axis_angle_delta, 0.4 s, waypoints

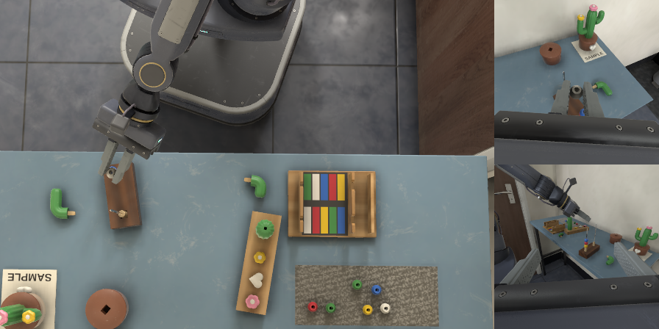R 356 -317 276, 34 93 -11, 94 -33 11, 110. L 543 42 207, 81 -16 -57, -19 -98 -1, 18. Base. Camera 604 321 1434, -12 -5 -99, -34 94 0

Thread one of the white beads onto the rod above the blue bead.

right position: 0.0 0.1 0.0; rotation: -0.48 -0.86 0.18 0.2
left position: -0.1 -2.5 -0.3; rotation: 0.05 0.04 -1.00 1.5; gripper: 1.5
base: 0.0 0.0 0.0
